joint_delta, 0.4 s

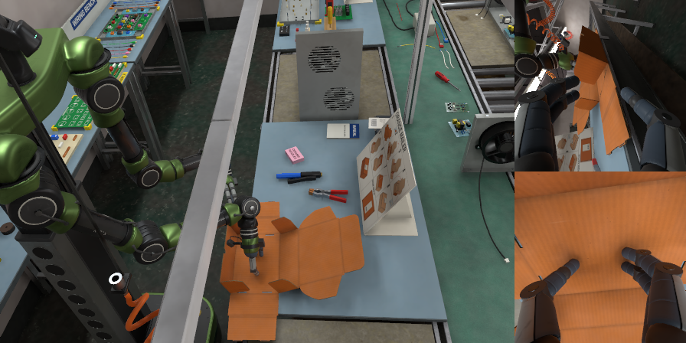R joints -37 24 60 -34 -105 -56, 517 28 20, 7 2 -100, -2 100 2, 60, tips 0 -39 145, 12 38 147, -12 38 147. L joints 45 0 76 37 -95 -119, 401 277 39, 33 -93 -15, -6 14 -99, 60, tips 0 39 145, 12 -38 147, -12 -38 146. Torso joints 713. Base. Camera 751 -872 1342, -15 71 -69, 99 10 -11

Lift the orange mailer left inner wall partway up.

R501500483506518510504t500500501i500510501m500499500 L534571358520540449501t500500500i500500500m500500500 T499 B500500500
